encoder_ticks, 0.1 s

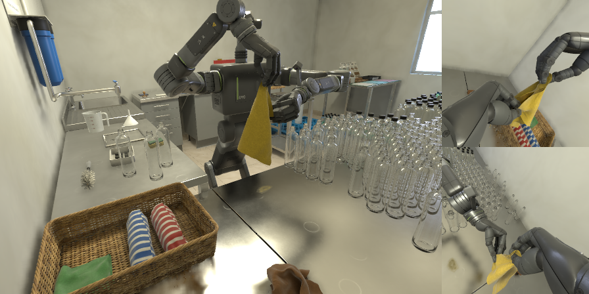R joints 101 43 -58 83 97 -95 7, 491 -200 513, -11 5 -99, 76 65 -5, 0, tips 14 48 120, 23 56 125, 3 56 125, -13 51 122, -27 53 109. L joints 88 21 -89 95 54 -15 115, 483 -179 416, -23 -94 -27, -97 24 0, 0, tips 15 -43 124, 23 -50 126, 3 -48 125, -12 -47 122, -28 -49 109. Torso joints 363. Base. Camera 1111 -641 604, -84 38 -38, 43 90 -4
3192,2537,1385,2995,3150,971,2124,0,14,48,120,23,56,125,3,56,125,-13,51,122,-27,53,109,3054,2283,1034,3131,2664,1873,3361,0,15,-43,124,23,-50,126,3,-48,125,-12,-47,122,-28,-49,109,363,0,0,2048

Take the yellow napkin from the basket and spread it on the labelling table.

3192,2536,1385,2994,3150,971,2124,0,19,66,111,20,40,118,4,48,121,-13,51,122,-28,53,109,3054,2283,1034,3131,2664,1873,3361,0,19,-73,108,19,-31,117,5,-40,121,-12,-47,122,-27,-49,109,363,0,0,2048
